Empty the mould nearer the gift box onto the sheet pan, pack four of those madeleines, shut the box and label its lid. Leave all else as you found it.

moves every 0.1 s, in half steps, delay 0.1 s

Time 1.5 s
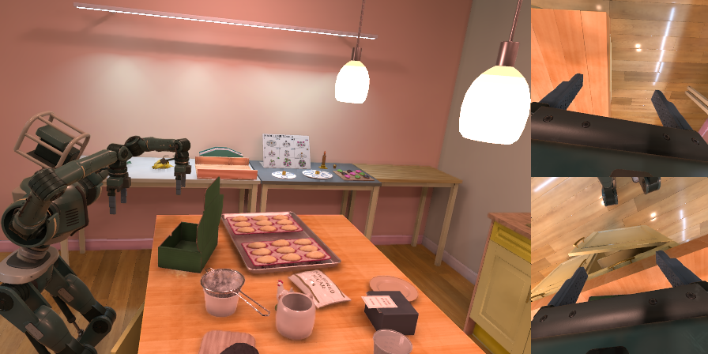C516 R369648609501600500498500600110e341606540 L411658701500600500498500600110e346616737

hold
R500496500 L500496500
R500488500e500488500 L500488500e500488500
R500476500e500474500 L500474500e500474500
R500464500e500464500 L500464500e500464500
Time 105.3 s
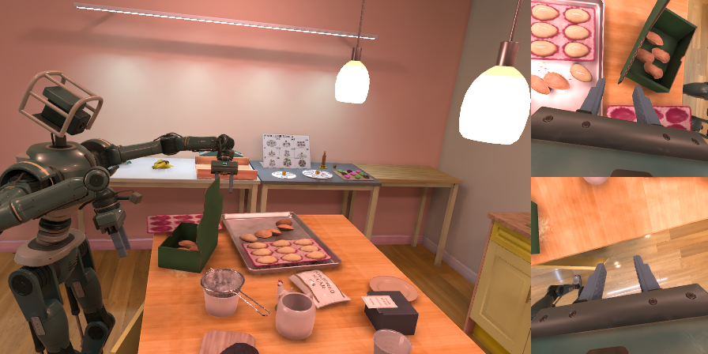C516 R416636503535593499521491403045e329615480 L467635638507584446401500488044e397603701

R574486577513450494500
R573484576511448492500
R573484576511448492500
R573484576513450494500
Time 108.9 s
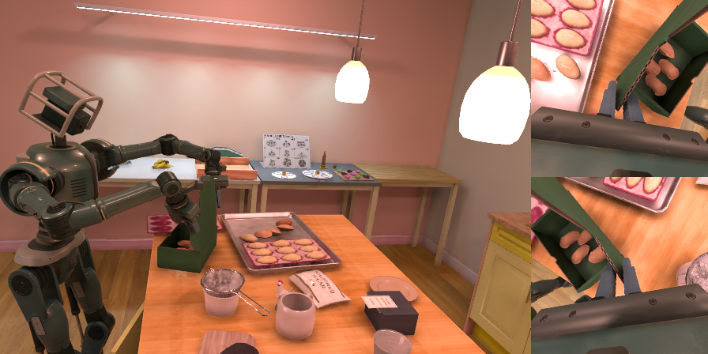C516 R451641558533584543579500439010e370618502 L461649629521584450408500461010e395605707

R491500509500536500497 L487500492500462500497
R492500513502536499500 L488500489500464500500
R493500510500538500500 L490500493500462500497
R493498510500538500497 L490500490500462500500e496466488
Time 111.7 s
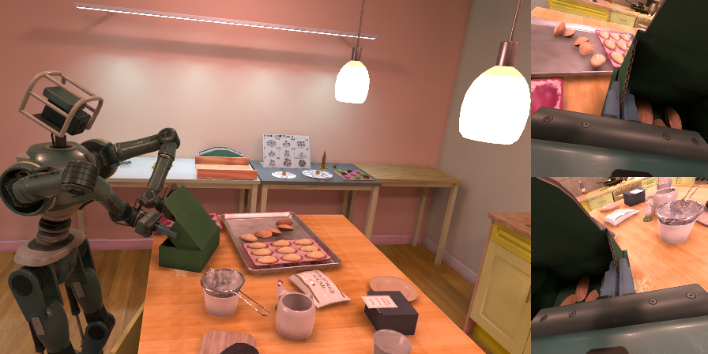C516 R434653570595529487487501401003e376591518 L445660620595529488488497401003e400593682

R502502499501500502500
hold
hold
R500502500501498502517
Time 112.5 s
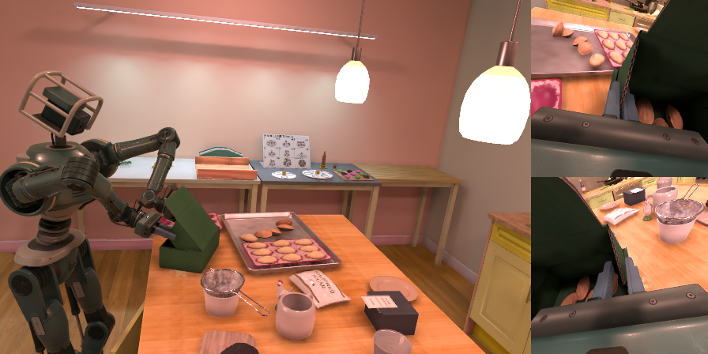C516 R434654569595529488487501401020e376588520 L446660620595530487487498401002e400592681

L501500502
R491496501500500507500
R469488505502500520500
R453484503505500531500
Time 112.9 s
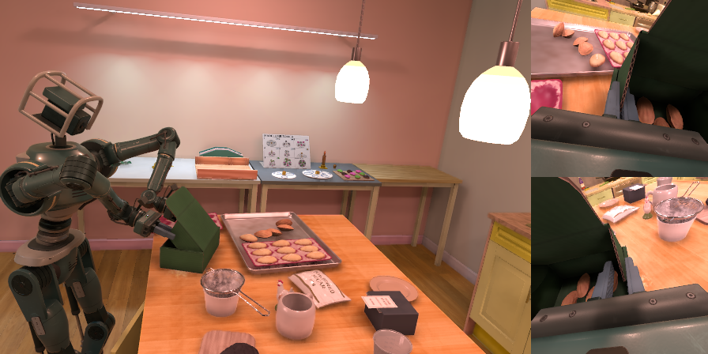C516 R433653570593534488487501401020e375587519 L446660620595530488488498401002e400592681

R449484494501498533500e453472457
R456486475495490531500e439494435
R469490449489482522500e420520407
R482490437484476516540e409534403
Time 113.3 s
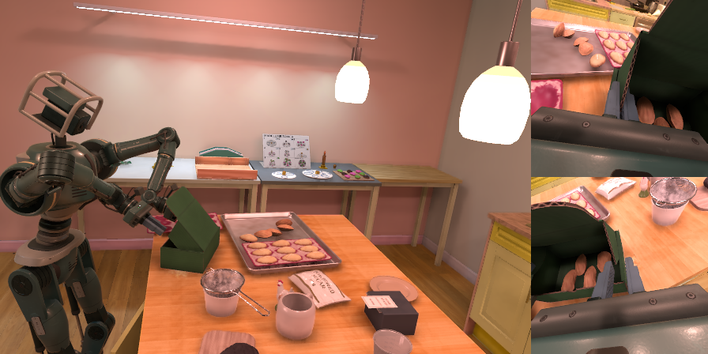C516 R422649566584554491492496400020e365582509 L446660620595530488488499401002e400592681

R490484444480472514540e413532422
R496476463480472514540e430520449
R503466483480474514536e454506473
R508460497480474514500e475498488
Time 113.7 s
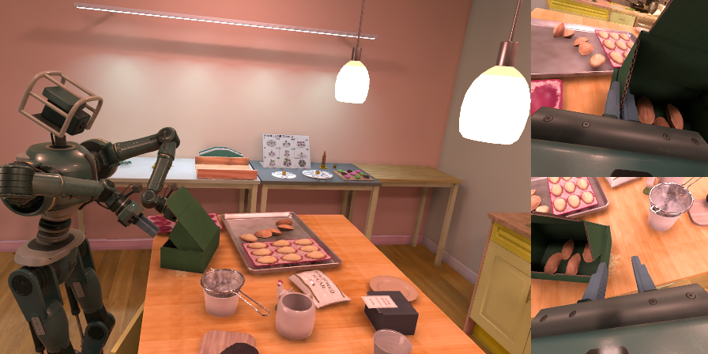C516 R421645556578562500513483402043e346588492 L446660620595530488488499401002e400592681

R510458503480472517500e486494498
R510460503480472517500e492490503
R510458503480474514500
R510458503480474514500
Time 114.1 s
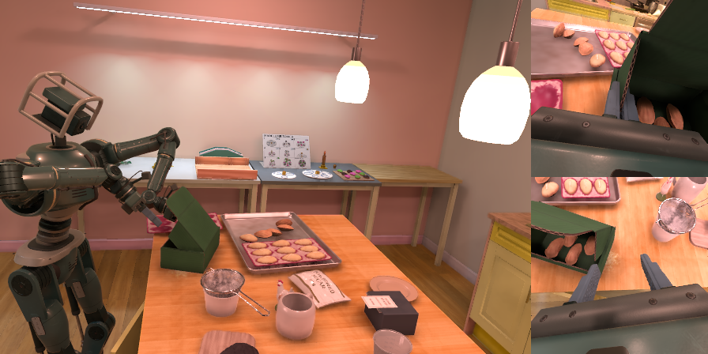C516 R422636556570571505535472411065e342587491 L446660620595530488488499401002e400592681

R508458501482472515500
R508458501482472515500
R508458501480472514500
R510460503480474514500
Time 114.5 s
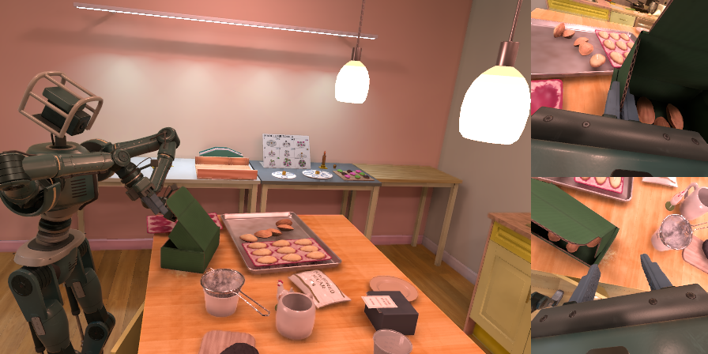C516 R424626557561579508556465425065e343582494 L446660620595530488488499401002e400592681

R509462506480474514500
R513466515480472514500
R520474528483472514500e536470541
R525484546483474514500
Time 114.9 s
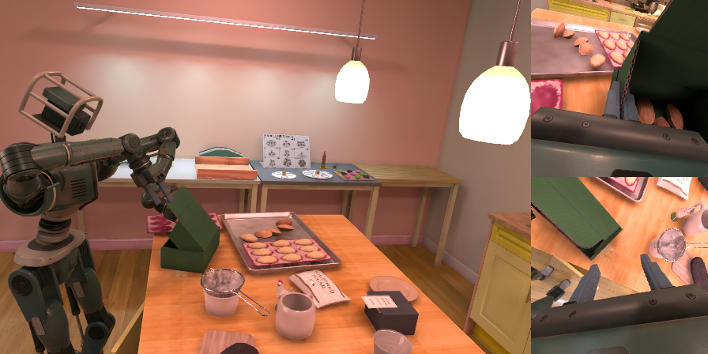C516 R427618559550586507573462444065e347578499 L446660620595530488488499401002e400592681

R531496564480474514500
R534506576480474514500
R536508582480474514500
R537508584482474513500
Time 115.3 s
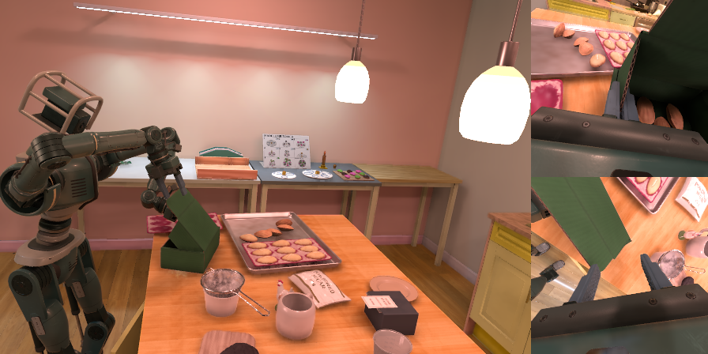C516 R434618574539592503587464465065e360572514 L446660620595530488488499401002e400592681

R538508586482474513500
R526514575484476512500e546504590
R498524553490484507500e522502553
R477532526495492503500e505500514
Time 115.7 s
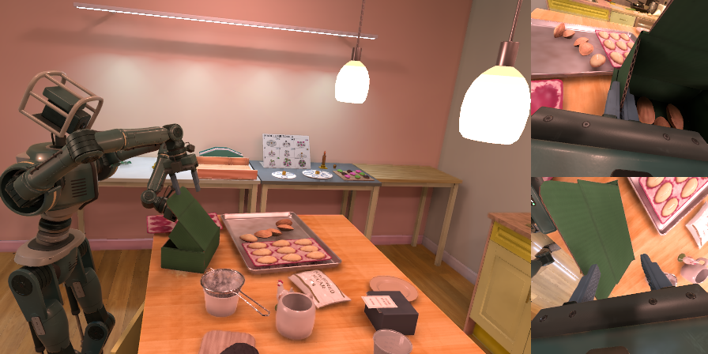C516 R440621591530595497594470486065e373572534 L446660620595530488488499401002e400592681

R468536510
R470542506
R476548505
R487554502
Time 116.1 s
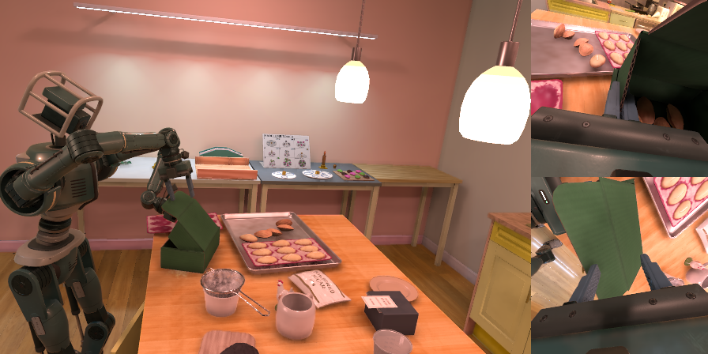C516 R433628594529596496595471489065e373572535 L446660620595529488488499401002e400593681

R497556500
R509554499
R519552496
R527546496500500500494
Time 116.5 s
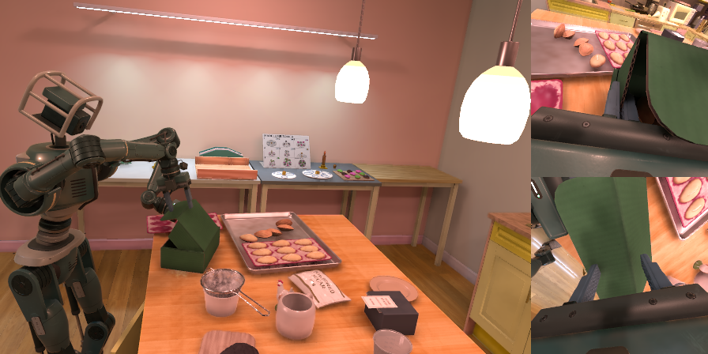C516 R433639594529596497595471489065e375576534 L446660620595529488488499401002e400593681

R529538496
R533536494
R525534494
hold
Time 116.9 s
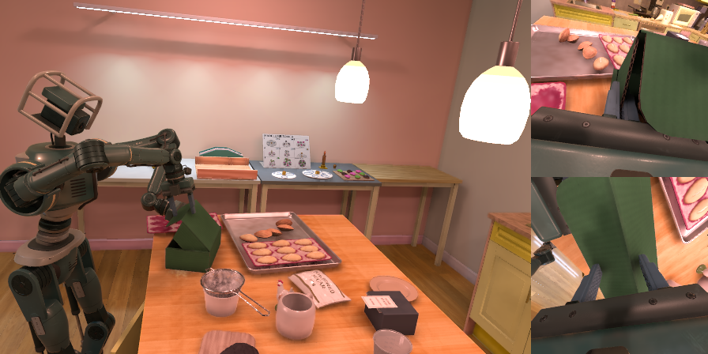C516 R436643594526597497596474490060e378579535 L447661621596527492491502400003e401594679

hold
hold
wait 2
L486492490493506507509
L481492491
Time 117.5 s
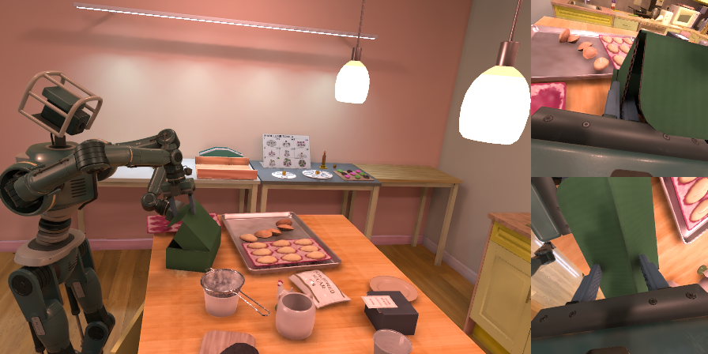C516 R436643594525597497596474490060e378580535 L447661621596526492491502400002e401594679

R518524497499504491500 L478490493
L478488493493508507509
L481488491
hold
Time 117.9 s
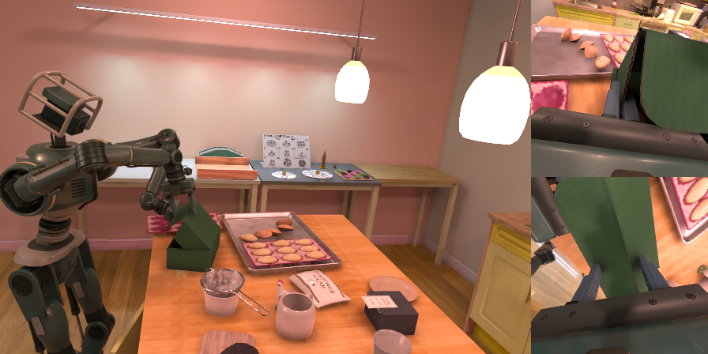C516 R436643593526597497596474490060e378580535 L445661622596528493492503400004e401593679

hold
hold
hold
hold
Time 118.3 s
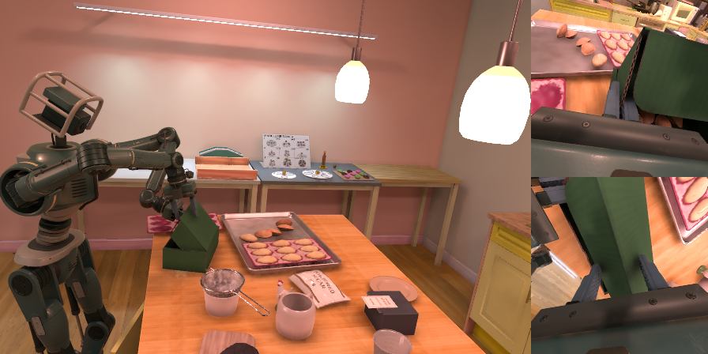C516 R438646593528596497595472489059e379581535 L444660621595530490489500401003e400592681

hold
hold
R508504497500498497497 L498500497499502498507
R510504498502494499500
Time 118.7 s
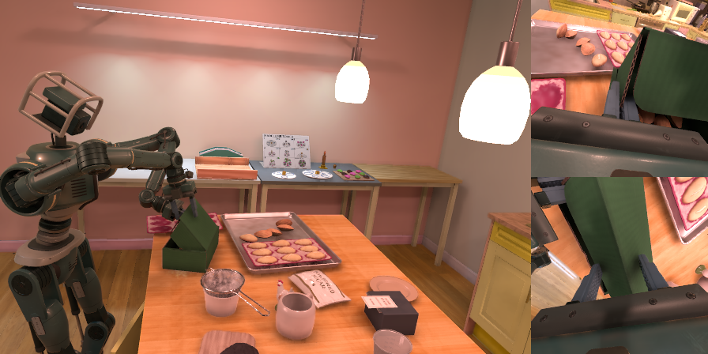C516 R438646593529596497595471489060e379580535 L444659621595530489489500401003e400592681

R515504497500494500500
R515502497499494498500
hold
L497500500497502500507
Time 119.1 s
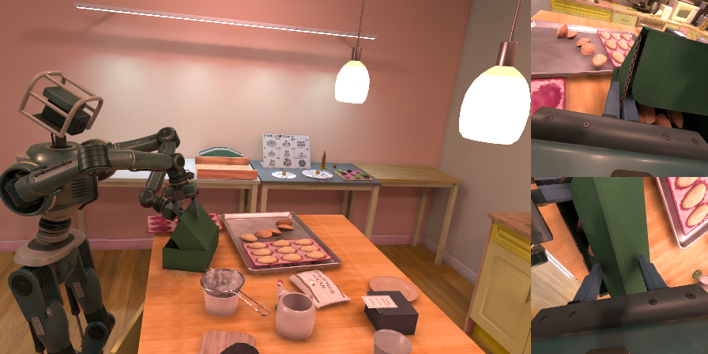C516 R440647593528596498596472494057e380582535 L444659620595530490489500401003e400592680

hold
R505500497
R505500497502500499496 L500500500497502500510
R505502497 L507502500497494500500
R503504498499500498492 L509504499497488500500
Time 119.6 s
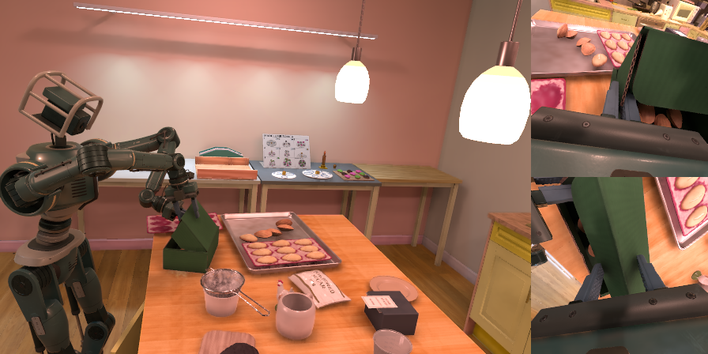C516 R441646593529596499596471494053e380582535 L444659620595530491490500400010e400592681

R502506499 L482496498500492503500e500494486
R502508499500500500495 L447486501500498507500e494480495
L428478502499500508500e491478501
R502508499500502500503 L428480509500498510500e491480504
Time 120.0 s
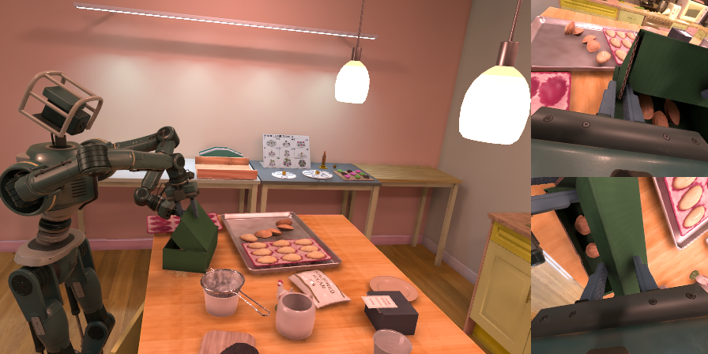C516 R441646593530595498595470495042e379582535 L437657620594533495495499400013e400591678

R500510500500502497500 L445480526502498516500e483472532
R494514499500500493500 L465476547503500522500e471462570
R490520500498500487500 L487474568502500528500e454462608
R487524499498502480500e489482495 L505476577500500532487e436470628
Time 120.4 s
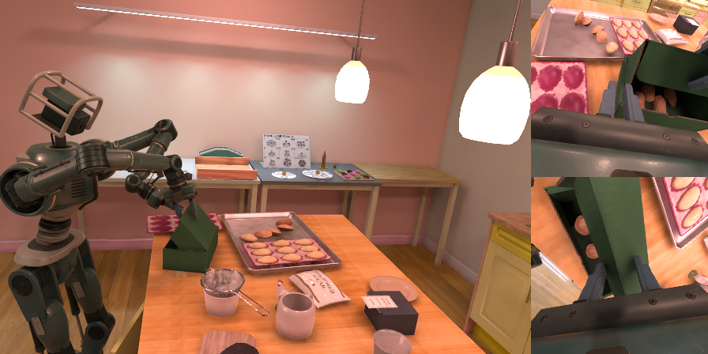C516 R440648593534594498594466495046e379582534 L426652628589546496495500400013e396584686

R487530499497502475500e486480498 L515482560497504534500e434484615
R487532499498500472500e491484501 L517488535493506535500
R487534499499500474500e495490503 L519490516490506534500e461512567
R488532501499500478500e499496508 L517492507489506532500e476526553
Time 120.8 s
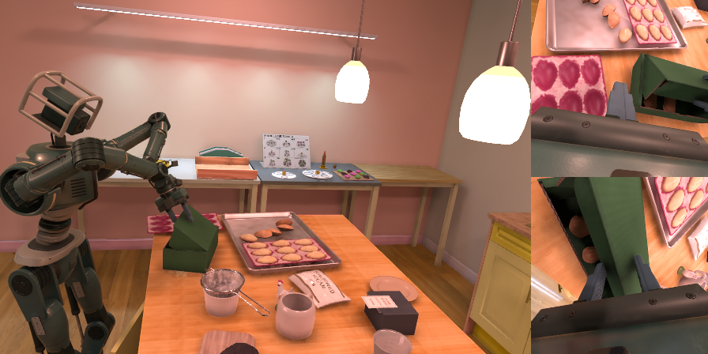C516 R437653593552585497585448495046e376578533 L429648639574566491493494400000e383580710

R490530500499500488500e503502508 L517494507489508532500
R490524500500500500500 L517492507489508532500
R493518500502500516500 L516490506489508532500
R493514500502500528507 L515492504490508531500
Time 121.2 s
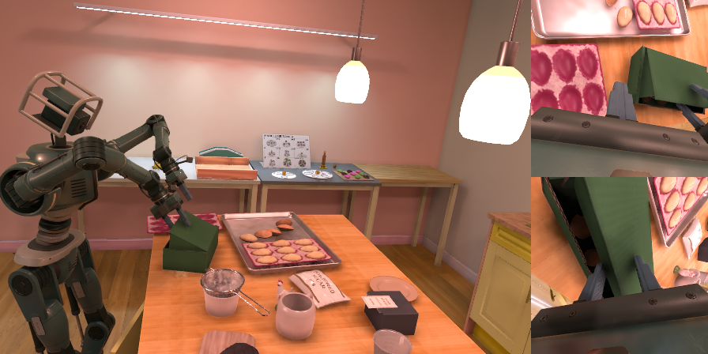C516 R435658593558582496581442495046e376577535 L433646640556581481491483402000e378584719

R492508499504500534500 L513492505489508532500
R490506500503500535512 L513490505489508532500
R487506499501502536500 L513488505489508532500
R487506499503500535512 L513490505489508532500
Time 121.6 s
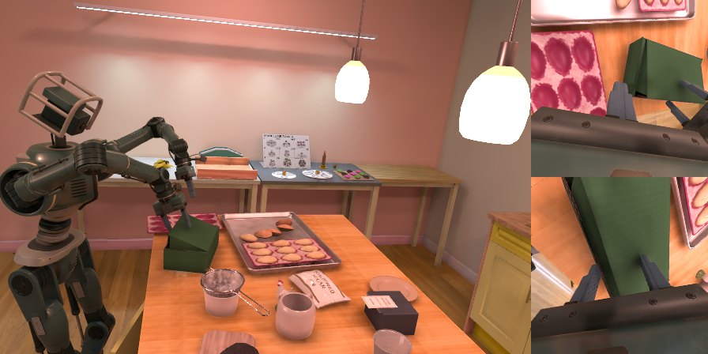C516 R433659594537593498593463495063e378580533 L436644642533590471490473404000e378587721

R483508500502500530500 L513490505489508532500
R486510500502500523508 L513486505489508532500
R484518502 L513486505489508532500
R487526502 L513488505489508530500
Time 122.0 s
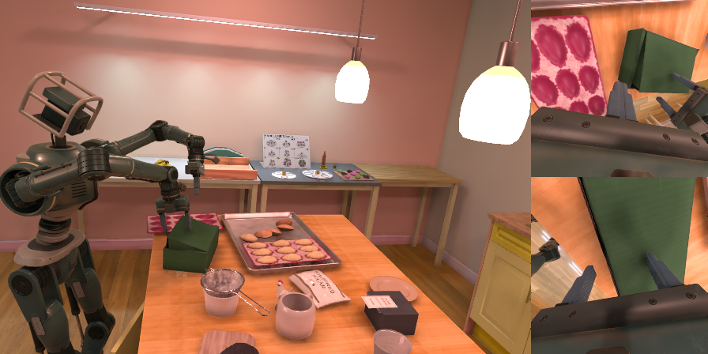C516 R430660594519598499598481494080e380585533 L439641643509592462493462408000e382591719

R490528500 L507492503493506517500
R493524500
R494520499
R497516500
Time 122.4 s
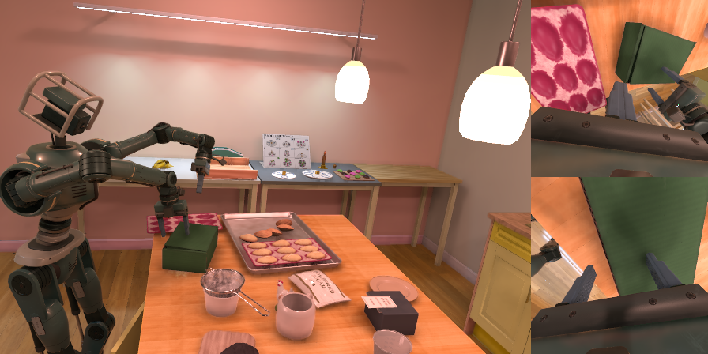C516 R428665594518598499598482494080e381586533 L441639644497591458494458410000e385593716

R499512498
R499510498
Re501498504
R499500498
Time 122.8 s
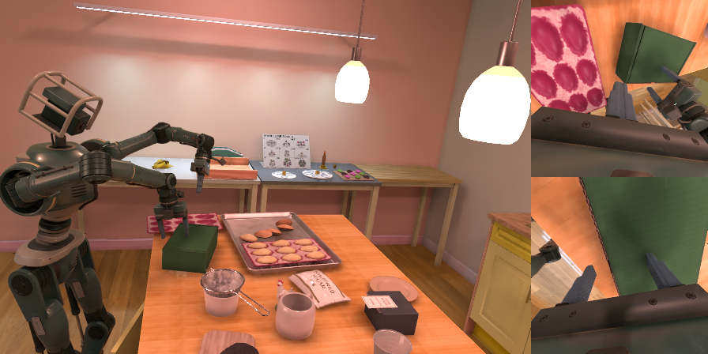C516 R428667594519598499598481494080e381587533 L441639644497591458494458410000e385593716

R499472498
R500442497501502502464
R498430480499504498500
R493438456495508496500
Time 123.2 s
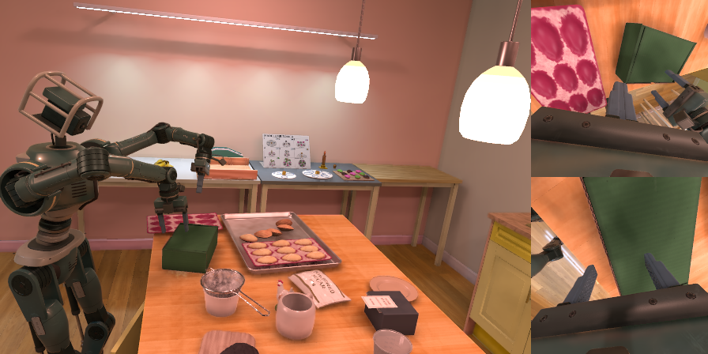C516 R428659593518598499598482493072e380584533 L441639644497591458494458410000e385593716

R489460425493514493500
R484480401491518491500e453474440
R482492391490520490500e449480438
R482494391490522490500e447488439 L500500500
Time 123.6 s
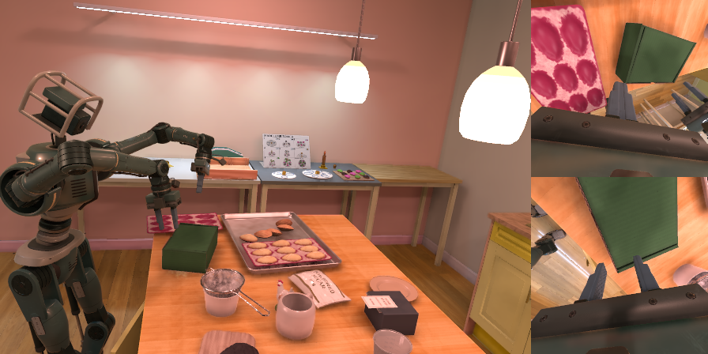C516 R425651575523597491596476484044e371578523 L441639644497591458494458410000e385593716

R482494391490522490500e446494440 Le499492498
R482492391490520490500e447510435
R482494391490520490500e449528431
R482494391488520489500e450542430
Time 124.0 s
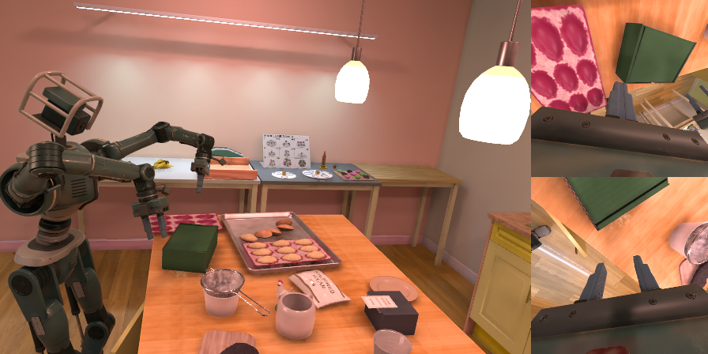C516 R421649551529594481590466471044e359577508 L441639644497591458494458410000e385592716

R482494391488522489500e448542436
R482494391490522490500e444546442
R482492391490520490500e440548447
R482492391489520491500e442552453
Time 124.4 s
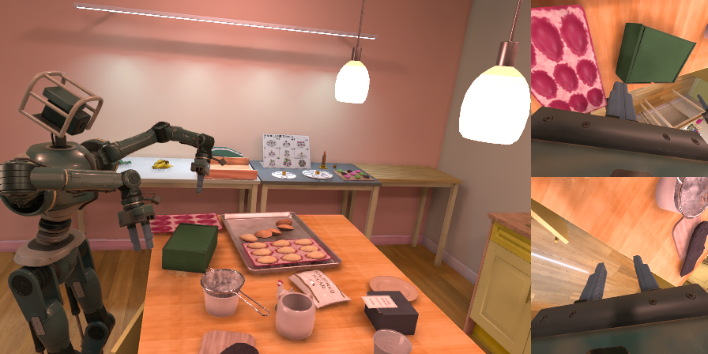C516 R417648526533589469581456460044e347587493 L441639644497591458494458410000e385592716

R482492391488520489500
R480492392489520488500
R480492392490520490500e443548472
R480492389490522490500
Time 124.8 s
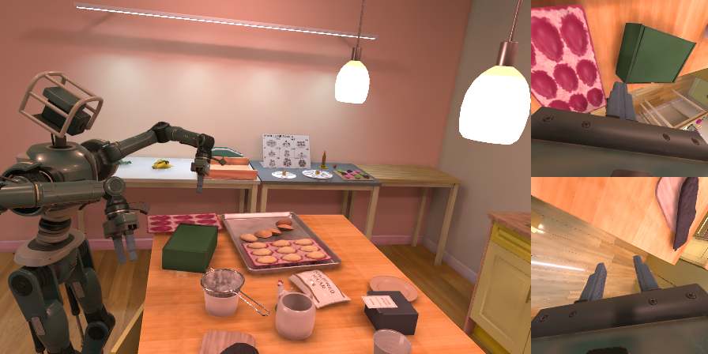C516 R413646502535583457570446452044e334598484 L441639644497591458494458410000e385592716

R480492389488522489500
R480492392488520489500
R480492392490520490500
R480492392490522490500
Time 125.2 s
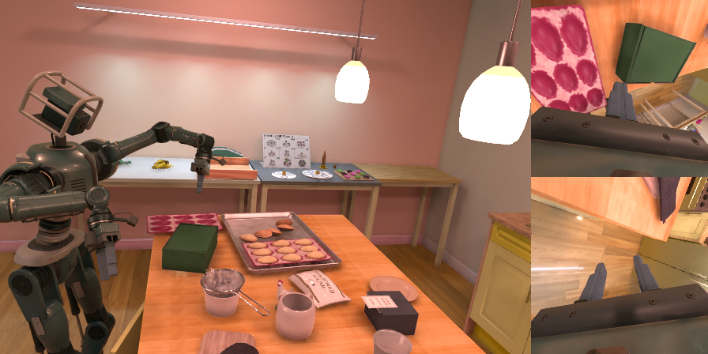C516 R409644478533577445557437447044e322607480 L441639644497591458494458410000e385592716

R480492392489522488500
R480490392489520488500
R478490393489520488500
R478492393489520488500
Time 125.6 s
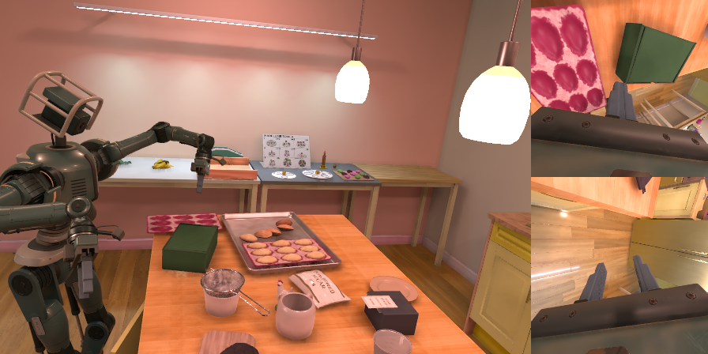C516 R405642453530570435542429443044e315613479 L441639644497591458494458410000e385592716

R480492392489520488500
R479492390490520490500
R477490391490520490500
R478490393489520488500
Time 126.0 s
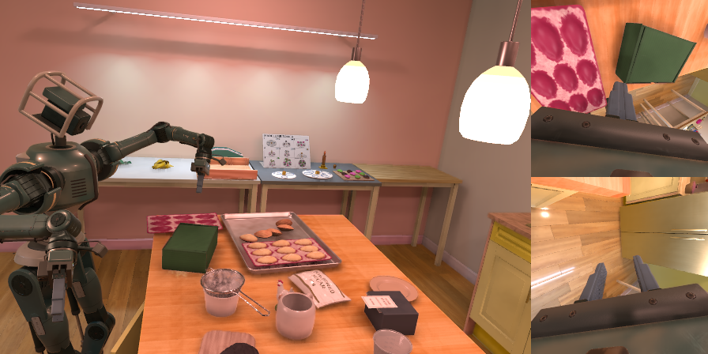C516 R400640429525563426527422443044e312616479 L441639644497591458494458410000e385592716

R481490393488520489500
R481490401488520489500
R489494439493512493500
R499496481498504497500
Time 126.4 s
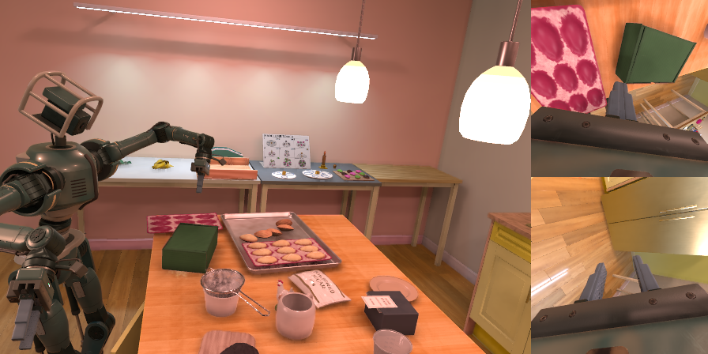C516 R395639407517555418512416447044e315615479 L441639644498591458494458410000e385592716

hold
R502498503
hold
hold
R501502502
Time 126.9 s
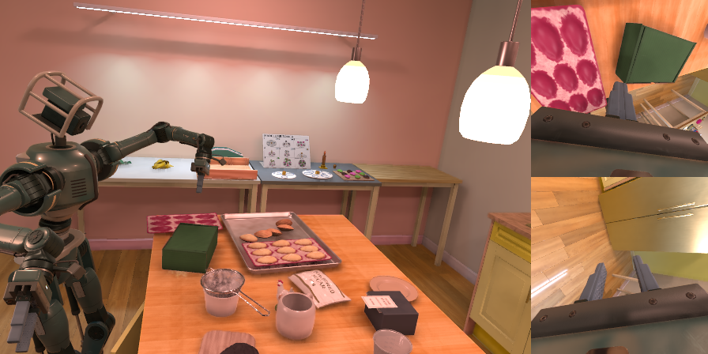C516 R396638406518554418511416447044e316614479 L441639644497591458494458410000e385592716

hold
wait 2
B499500502
B498498506
B495494513
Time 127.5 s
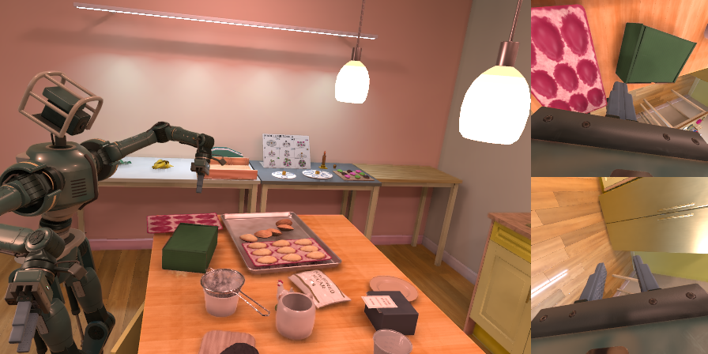C516 R396638407518554418512416447044e316614479 L440639644498591458495458410000e385592716

B492490521
B490487528
B488485534
B486482540
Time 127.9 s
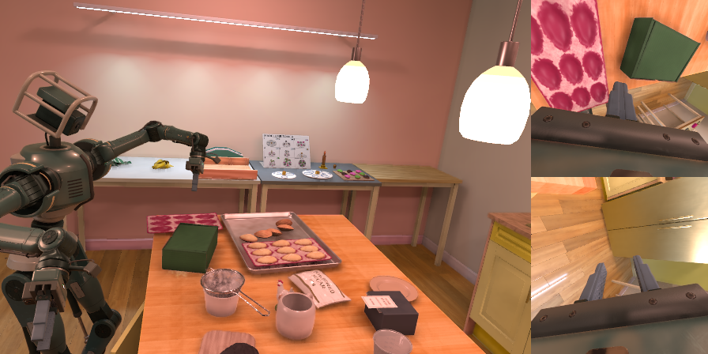C516 R407638409524554420515416448044e321614476 L434639649501591458501458409000e375592716

B484479546
B482476552
B481473557
B479471562
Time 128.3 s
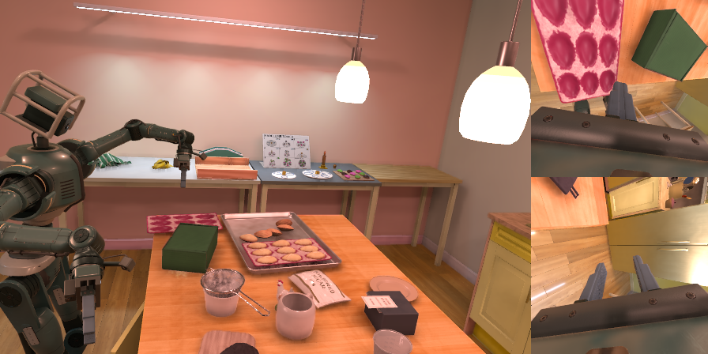C516 R428638417535554424523416451044e332614471 L419639658507591458515458411000e352592716

B478469566
B476467570
B475466574
B475465577
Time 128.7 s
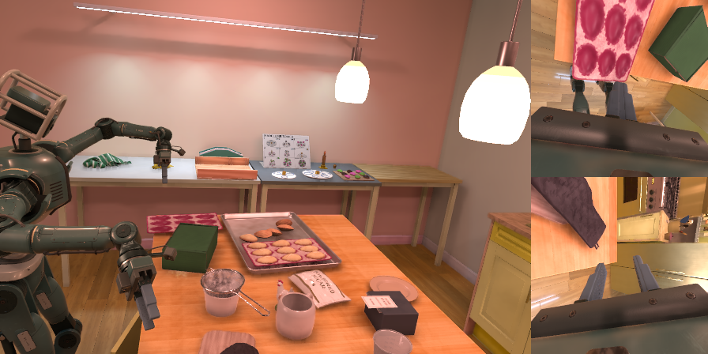C516 R455638433550554433533416457044e350614466 L397639667515591461533458416000e320592710

B474463579
B473462581
B473461583
B473461583
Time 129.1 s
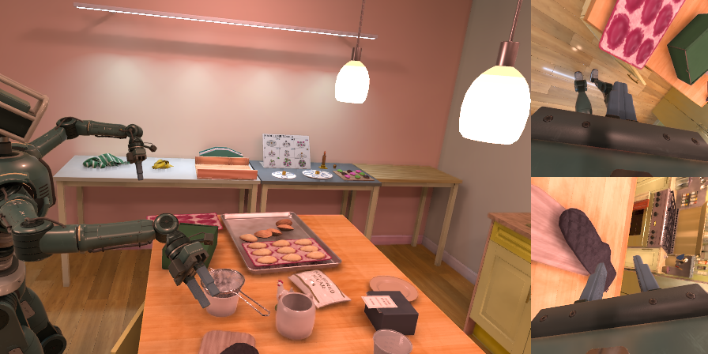C516 R482638459565554447542416466044e372614465 L368639672525591466552458426000e284592695

B473461582
B473461582
B473462581
B474463579
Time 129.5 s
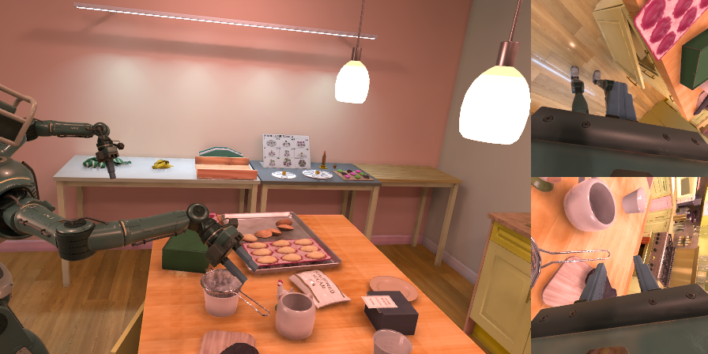C516 R503638492576554465550416478044e395614469 L339639669533591473569458442000e252592670

B475464577
B475466574
B476468571
B478469567
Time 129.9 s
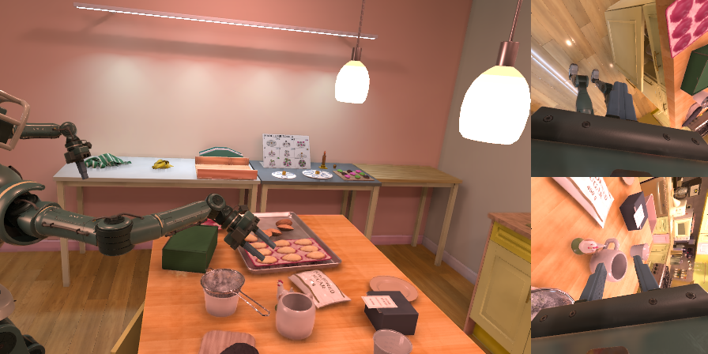C516 R514638525582554484554416490044e414614479 L313639659538591481581458460000e228592640

R498500501 B479471562
B480473557
B482476552
B484479547
